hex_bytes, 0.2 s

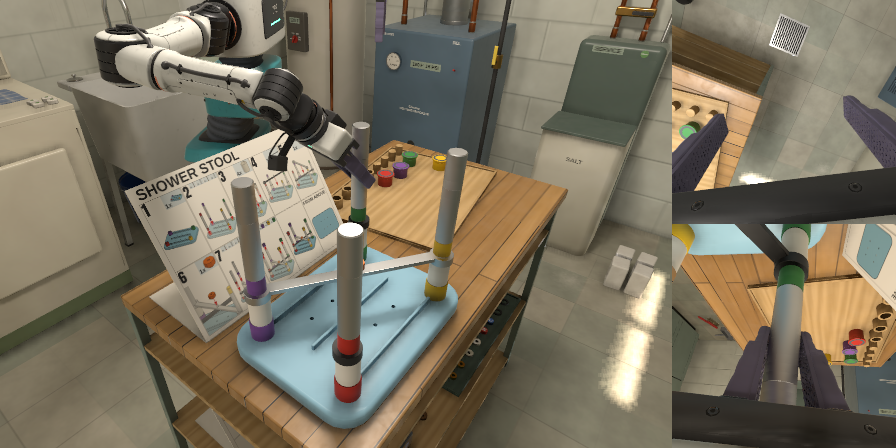R 47 393 760, 52 75 41, -62 0 78, 31. L 147 278 1573, 0 100 0, 14 0 99, 128. Base. Camera 618, 0 55 83, 100 0 0

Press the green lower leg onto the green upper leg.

800800800800800800A65800800800800800800000800800800
